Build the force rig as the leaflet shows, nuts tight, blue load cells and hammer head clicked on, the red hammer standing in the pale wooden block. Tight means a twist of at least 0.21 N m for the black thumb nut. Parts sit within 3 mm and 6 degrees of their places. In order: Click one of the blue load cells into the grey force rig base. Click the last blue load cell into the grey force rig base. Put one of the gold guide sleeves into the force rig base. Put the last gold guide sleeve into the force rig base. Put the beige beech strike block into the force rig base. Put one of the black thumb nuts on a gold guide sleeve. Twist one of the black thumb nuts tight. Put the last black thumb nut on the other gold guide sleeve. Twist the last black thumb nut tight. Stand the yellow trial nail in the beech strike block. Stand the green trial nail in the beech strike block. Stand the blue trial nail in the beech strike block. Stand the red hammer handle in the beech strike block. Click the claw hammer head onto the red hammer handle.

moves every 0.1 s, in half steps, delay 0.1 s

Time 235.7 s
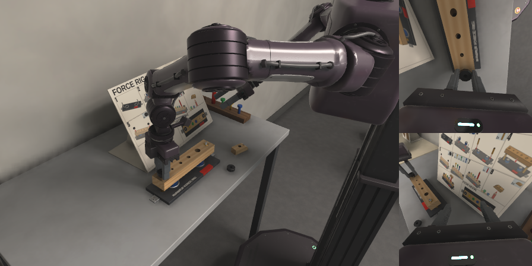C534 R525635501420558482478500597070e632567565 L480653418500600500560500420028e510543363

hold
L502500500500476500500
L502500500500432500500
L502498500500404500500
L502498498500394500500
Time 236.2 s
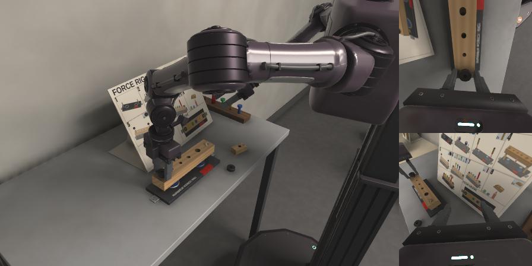C534 R525635501420558482477500597070e632567565 L480654418500600500577500436040e510544362

L502500498500394500500
L502500498500394500500
Re496504500 L502498500500394500500e500514500
L502498500500394500500
L502498500500394500500
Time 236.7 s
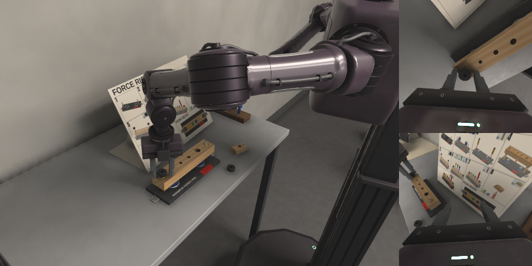C534 R525635501420558482478500597070e632567565 L480654418500600500595500531040e511550359

L502498498500394500500
L502498498500394500500
L502500500500394500500
L502500500498394500500e498512506
L502498500498394500500
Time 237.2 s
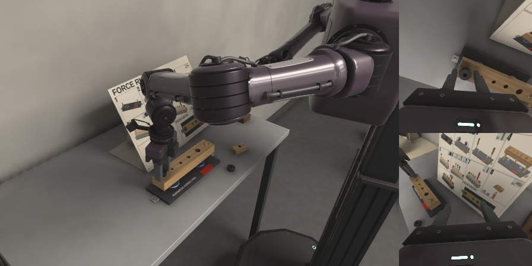C534 R525635501420558482478500597070e632567565 L480653418500600500524500597040e512555357

L502498500500394500500
L502500498500394500500
L502500498500394500500
L502498498500394500500e500508502
L502498498500394500500
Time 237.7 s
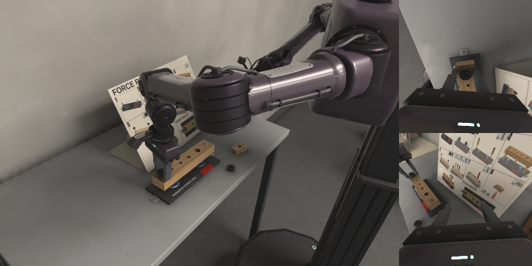C534 R525635501420558482478500597070e632567565 L480654418500600500431500572040e512559357

L502498500500394500500
L502500498500394500500
L502498500500394500500e498500506
L502498500500394500500
L502498500500394500500e498504506
